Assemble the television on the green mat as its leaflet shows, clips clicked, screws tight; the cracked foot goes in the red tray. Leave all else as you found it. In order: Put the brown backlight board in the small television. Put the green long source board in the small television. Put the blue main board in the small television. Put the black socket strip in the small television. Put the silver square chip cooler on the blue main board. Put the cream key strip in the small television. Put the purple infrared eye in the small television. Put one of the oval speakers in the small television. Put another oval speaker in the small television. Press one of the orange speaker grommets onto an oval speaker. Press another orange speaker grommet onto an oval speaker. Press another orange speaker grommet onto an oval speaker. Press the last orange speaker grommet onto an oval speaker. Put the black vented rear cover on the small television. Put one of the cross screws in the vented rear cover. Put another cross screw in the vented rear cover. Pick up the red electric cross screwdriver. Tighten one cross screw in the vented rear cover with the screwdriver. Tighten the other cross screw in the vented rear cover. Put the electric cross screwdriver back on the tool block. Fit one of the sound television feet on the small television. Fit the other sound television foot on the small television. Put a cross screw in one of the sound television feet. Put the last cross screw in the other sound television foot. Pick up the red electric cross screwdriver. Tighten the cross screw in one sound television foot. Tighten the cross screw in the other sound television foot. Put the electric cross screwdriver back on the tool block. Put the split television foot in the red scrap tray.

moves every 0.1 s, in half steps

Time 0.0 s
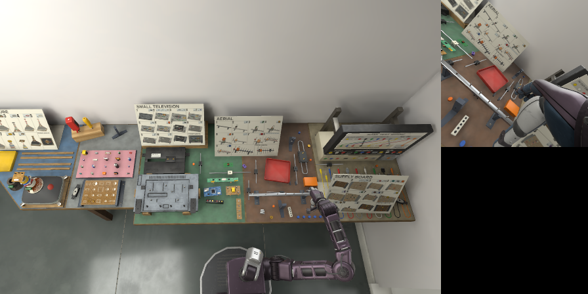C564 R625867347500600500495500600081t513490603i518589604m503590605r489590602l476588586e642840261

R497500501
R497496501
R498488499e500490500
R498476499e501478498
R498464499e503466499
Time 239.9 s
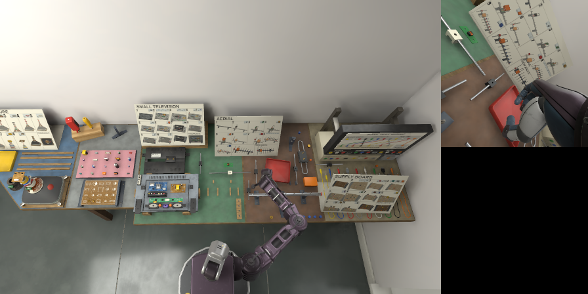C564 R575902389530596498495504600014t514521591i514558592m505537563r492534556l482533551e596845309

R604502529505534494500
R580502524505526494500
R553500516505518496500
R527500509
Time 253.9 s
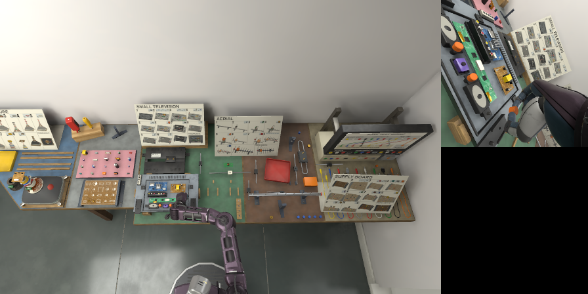C564 R455898352531595508473500596003t515526591i515548592m506537554r492536548l482534544e512839310

R495508488492498507500e504490502
R494518486492498507500e502494501
R497532489495498506500e500502500
R497538494e499510497
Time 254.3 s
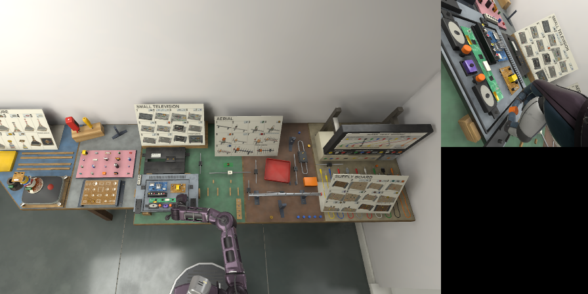C564 R454900350527596504473503596003t515526591i515548592m506537554r492536548l482534544e512838310

R499534497499500502500e492520498
R499526497e497526496
R499512497
hold
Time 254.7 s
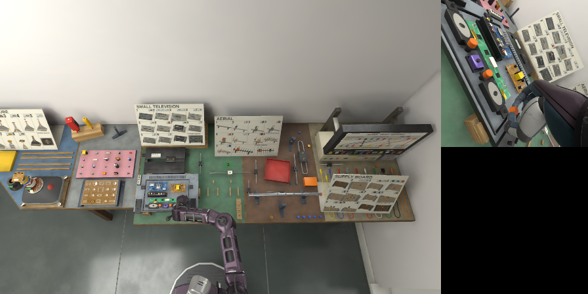C564 R453907350526597503472504596003t515526591i515548592m506537554r492536548l482534544e511841309

hold
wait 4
R496500495
R493500492e494510499
Re501510498
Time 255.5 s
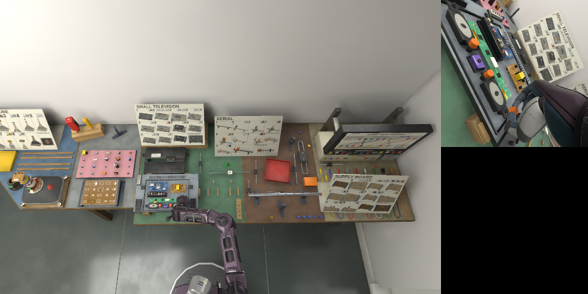C564 R453907349526597504472504596003t515526591i515548592m506537554r492536548l482534544e511842309

hold
hold
hold
R499500497501500498500t500504499i501495497l500501499
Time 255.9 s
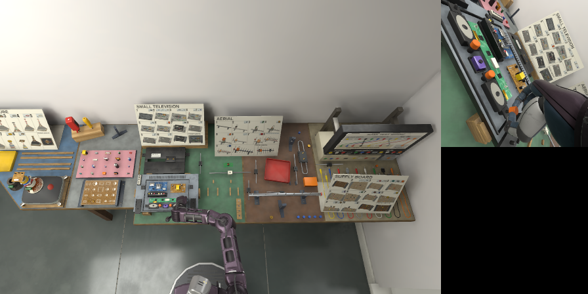C564 R453907349526597504472504596003t515526591i515548592m506537554r492536548l482534544e511843309

hold
hold
hold
hold
R499502497498498499500e504514497
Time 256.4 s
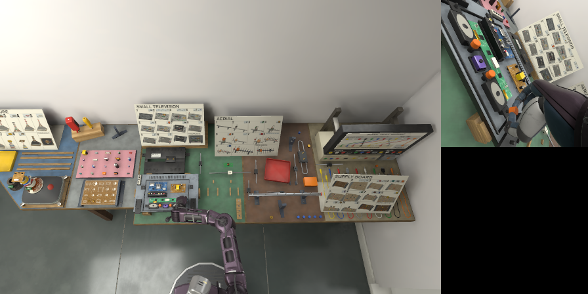C564 R453907349526596504472504596004t514526591i515548591m506537554r492536548l482535543e511843309

R499504497e504514497
R501506498
R500506500
R498506499
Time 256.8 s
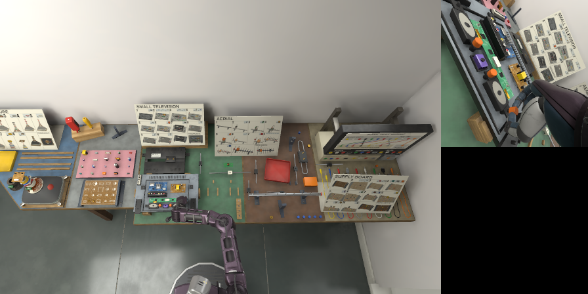C564 R453908349527596503472505596004t514526591i515547591m506537554r492536548l482535543e511845309

R499506497
R499506497e504512497
R499508497e502516496
R499510497t501506498m500500499
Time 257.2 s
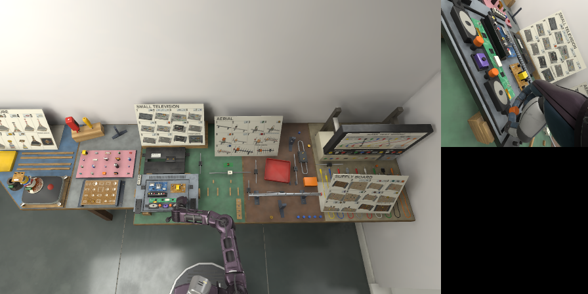C564 R453909349527596503472504596004t514526591i515548591m506537554r492536548l482535543e511847308

R499510497i501494497r500500499
R500510496t501506498
R500510496m500501499
R500508496
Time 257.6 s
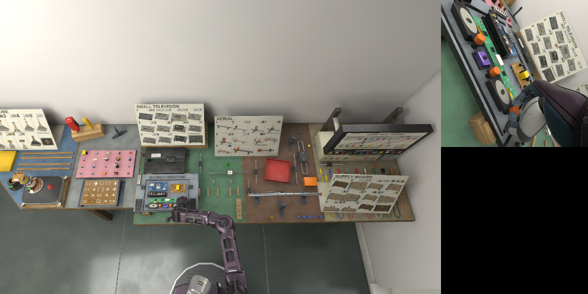C564 R453911349527596504472504596003t514527590i515548591m506537553r492536547l482535543e511848308

R500510496
R500512496e502514496
Re502514496
R498500499500500500500
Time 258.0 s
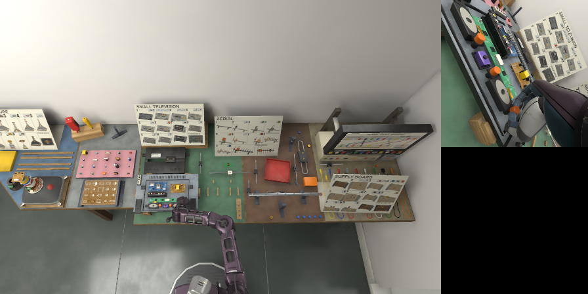C564 R453911349526596504472504596004t515527590i515548591m506538553r492536547l482535543e511849308

R499500497
hold
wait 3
Rt501505498i501494497
Rt500502499i500498499
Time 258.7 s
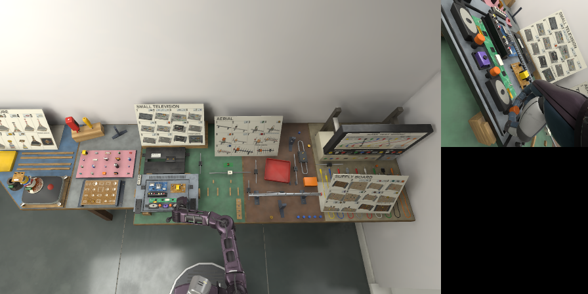C564 R453911349526596504472504596004t515527590i515548591m506538553r492536547l482535543e512849308

Rt500499500i500501500
Rt500497500i500503500
Rt500495501i499505500
R499500497t500495500i499508501m500499504r500500501l500500501
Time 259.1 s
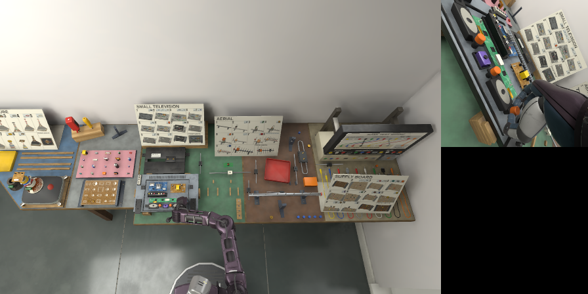C564 R453911349526596504472504596009t514523591i515551590m506538553r492536547l482535543e512849308

Rt500498500i499508501m500498506r500498505l501498503
Ri499507501m500498506l500498504
Rt500501500i500502500m500500505r500499503l500499502
R499492497502500496500i500499500m500500504r500500502l500500501
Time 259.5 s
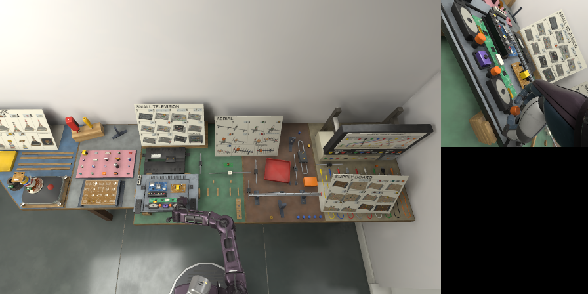C564 R453911349527596504472504596013t514522591i514558591m506536560r492534552l482533547e512849308

R497484496505500494500i500498500r500499502l500500501
R497476496508500493500r500499502
R499476497508502493500r500500502l500500501e496496500
R499482497l500500501
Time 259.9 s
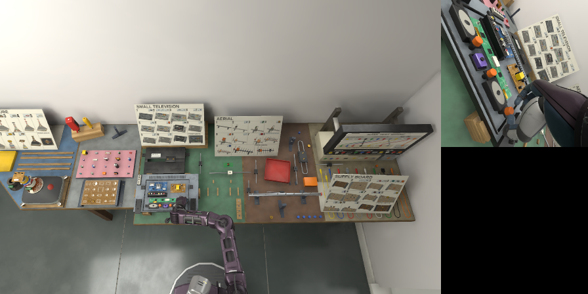C564 R453907349530595508472501596012t514522591i514557591m506536562r492533554l482533548e511847308

R499492497502500496500l501500503
Rr500500501
Rl500500501
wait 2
Rt500505500i500495500
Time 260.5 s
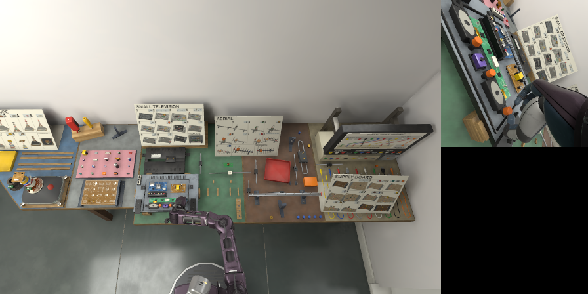C564 R453906349532594508472501596011t514522591i514556591m506536562r492533555l482533550e510847308

R499498497502500501500
Ri500495500
R500498500i500495500
R500498500i500495500
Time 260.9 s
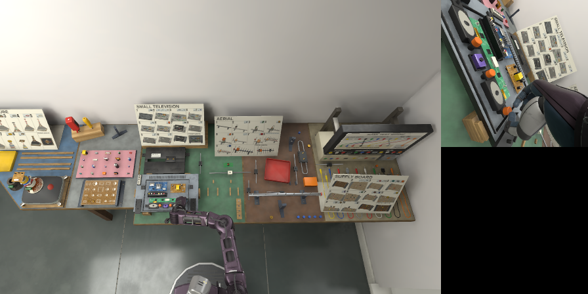C564 R453906349532594509472500596003t514527591i515550592m506536562r492533555l482533550e511847308

Rt500499500i501495500
Rt500496500i501495500
R499502497i501495500
R499506497t500502499i500499499
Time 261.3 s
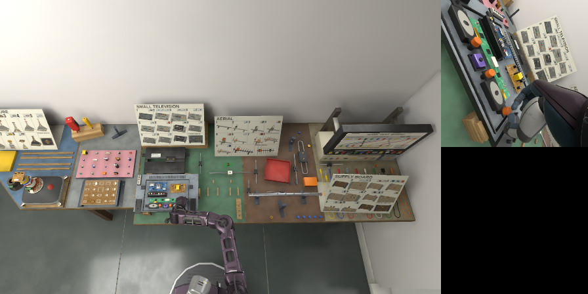C564 R453906349532594509472500596003t514524591i516544592m506536562r492533555l482533550e511847308

R499508497t501507498i501497497m500500499r500500499l501500499
R498506499t500505500i500498500m500500501r500501500l501500500
R498506499t500504501
R499506497t500504501r500500501l500500501
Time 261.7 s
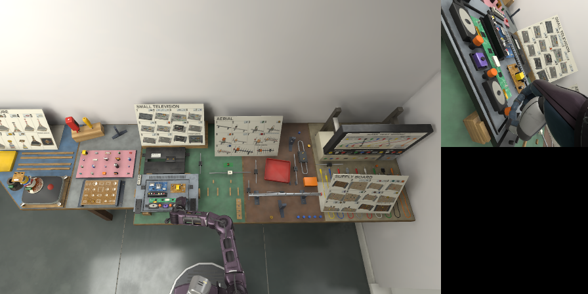C564 R453907349531594509472500596000t515530591i516542591m506536563r492534555l482533550e510848308

R501508498t500504500
R501512498t500505500
R501514498t500505500
R500516500
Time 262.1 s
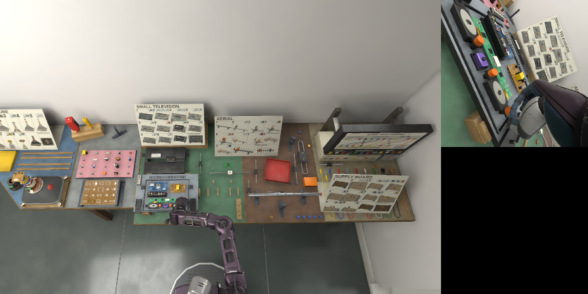C564 R453908349531595510472499596000t514533591i516543591m506536563r492534556l482533550e510849308

R500520500t501503499
R499502502500500500500t501505497i501496498m500500499r500500499l500500499
Rt502509494i502492495m500500497r500500497l500500498
Rt502512493i502489493
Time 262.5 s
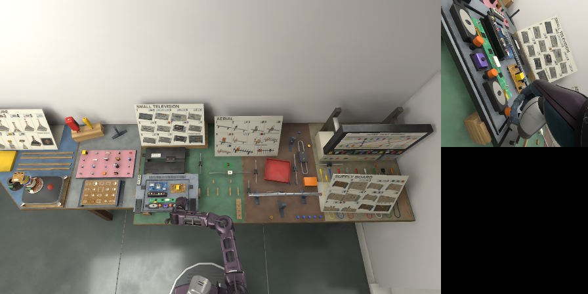C564 R453908349531595510472499596000t514534590i516542590m506536561r492534554l482533549e510849308

Rm500500497l501500498
Rm500500497r500500498l501500498
Rr500500498
R501502498i502489493m500500497r500500498l500500498
R501496498t502509495i502492495r500500498l500500498
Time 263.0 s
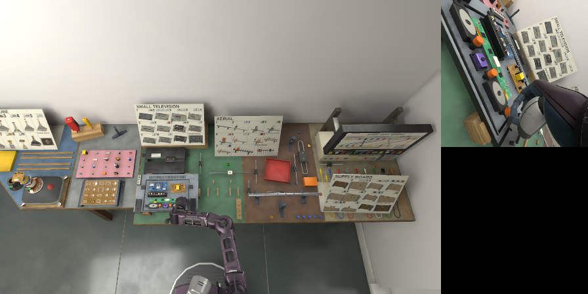C564 R453908349531595510472499596000t514534590i516542591m506536557r492534551l483533546e510849308

R501486498t501503498i501497498m500500497r500500498e502484501
R501468498t501501499i501499499r500500498l500500498e502468501
R501452498m500501499r499501499l500501499e502456501
R499444497m500501501l500501500e502452501
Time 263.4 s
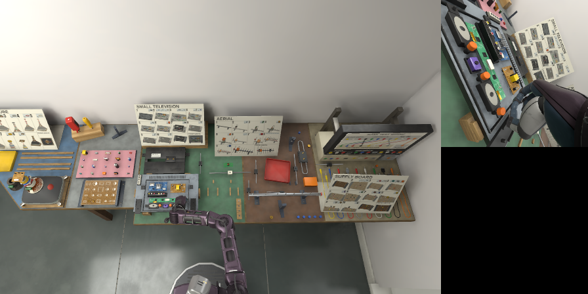C564 R453902349531595510472499596000t514533590i517542591m506537554r492534549l482533544e511844308

R499450497e500454500
R498450499m500500502r500501501l500500501e500452500
R498454499l500500501e500454500
R498456499e498456499
